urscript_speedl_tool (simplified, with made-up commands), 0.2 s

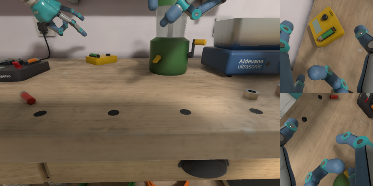R 46 -22 260, -71 70 7, 9 -1 100, 122, tips 0 -64 123, 30 0 123, 0 71 123, 17 0 79. L -243 0 546, 39 70 61, 84 0 -54, 122, tips 0 65 123, 73 0 123, 0 -71 124, 17 0 79. Head 0 23. Camera 1002, 0 39 92, 100 0 0

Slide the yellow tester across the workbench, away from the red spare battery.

halt
